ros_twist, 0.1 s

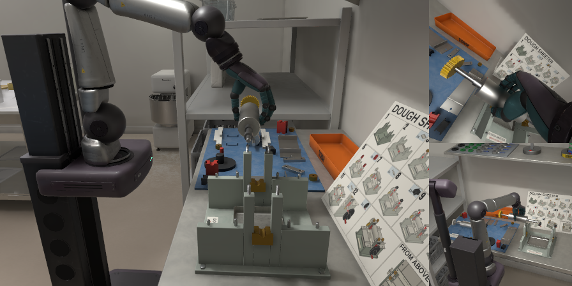R 467 -75 228, -9 1 -100, 100 0 -9, 43, tips 15 18 124, 21 76 125, 4 76 126, -12 76 122, -28 73 109. Base. Camera 450 -843 439, -9 94 -34, 100 8 -2

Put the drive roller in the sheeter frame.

twist: {linear: {x: 0.022, y: -0.234, z: 0.013}, angular: {x: -0.02, y: -0.32, z: 0.00}}
gripper: {position: 0.028}
thumb: {thumb_x: 0.000, thumb_y: 0.000, thumb_z: 0.000}
index: {index_x: 0.000, index_y: 0.000, index_z: 0.000}
middle: {middle_x: 0.000, middle_y: 0.000, middle_z: 0.000}
ring: {ring_x: 0.000, ring_y: 0.000, ring_z: 0.000}
little: {little_x: 0.000, little_y: 0.000, little_z: 0.000}
cmd_vel: {linear: {x: 0.000, y: 0.000}, angular: {z: 0.00}}
